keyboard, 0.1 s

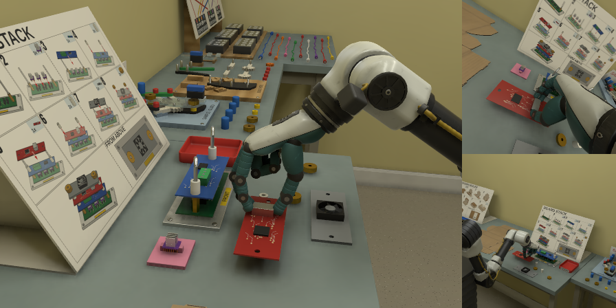R 55 325 583, -10 98 -16, -98 -6 19, 26, tips 15 26 124, 23 66 125, 6 66 126, -10 43 56, -22 42 51. Base. Camera 372, 1 40 92, 100 -3 0

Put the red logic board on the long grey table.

> f7 w1 x15
